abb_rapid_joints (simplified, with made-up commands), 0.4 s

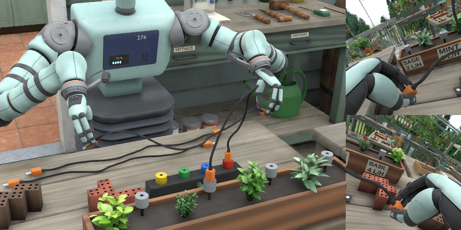R joints 50 53 -13 122 67 -114 111, 588 -251 128, 34 21 -92, 87 -45 22, 11, tips 13 25 104, 20 49 105, 6 49 105. L joints 59 57 -22 115 70 -102 108, 613 219 137, 30 -30 -90, -91 -38 -18, 11, tips 12 -26 105, 20 -49 106, 5 -50 105. Torso joints 152. Camera 1627 -474 684, -84 35 -42, 38 92 1
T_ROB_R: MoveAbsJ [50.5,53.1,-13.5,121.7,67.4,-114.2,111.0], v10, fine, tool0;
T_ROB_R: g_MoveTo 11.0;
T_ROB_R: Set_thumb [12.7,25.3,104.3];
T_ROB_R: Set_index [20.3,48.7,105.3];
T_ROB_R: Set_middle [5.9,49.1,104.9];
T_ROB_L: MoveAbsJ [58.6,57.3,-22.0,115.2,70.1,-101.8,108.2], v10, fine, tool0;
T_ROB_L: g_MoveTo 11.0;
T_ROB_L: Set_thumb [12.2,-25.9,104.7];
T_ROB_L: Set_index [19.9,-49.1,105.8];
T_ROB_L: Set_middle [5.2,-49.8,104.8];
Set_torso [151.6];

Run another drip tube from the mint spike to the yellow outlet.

T_ROB_R: MoveAbsJ [49.2,46.3,-12.9,123.5,56.5,-111.2,123.0], v100, fine, tool0;
T_ROB_R: g_MoveTo 0.0;
T_ROB_R: Set_thumb [14.6,40.5,99.2];
T_ROB_R: Set_index [18.1,40.8,102.3];
T_ROB_R: Set_middle [5.2,42.0,101.8];
T_ROB_L: MoveAbsJ [58.5,51.0,-19.2,110.6,59.6,-93.6,114.8], v150, fine, tool0;
T_ROB_L: g_MoveTo 0.0;
T_ROB_L: Set_thumb [14.2,-45.1,97.6];
T_ROB_L: Set_index [17.9,-38.2,101.9];
T_ROB_L: Set_middle [4.8,-43.6,101.9];
